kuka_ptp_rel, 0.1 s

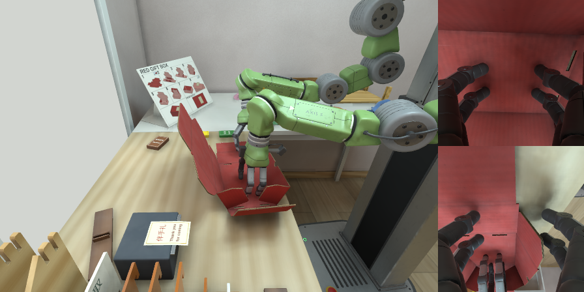R joints 11 -25 76 50 73 -132 -137, 457 -167 811, -1 42 -91, -100 -1 0, 79, tips 18 -48 147, 18 48 147, -18 48 146, -18 -48 146. L joints -23 -12 74 36 36 -114 -29, 508 29 799, 10 0 -100, -1 100 0, 58, tips 18 38 147, 18 -37 146, -18 -38 147, -18 38 146. Torso joints 663. Base. Camera 662 552 1258, -9 -85 -51, -99 12 -1

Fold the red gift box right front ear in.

R: PTP_REL {A1 -0.53, A2 3.92, A3 -1.92, A4 -2.31, A5 -0.59, A6 0.87, A7 -0.22}
R: GRIP(79.1)
L: GRIP(63.4)
L: SET_index({index_x 0.0, index_y -1.0, index_z 0.5})
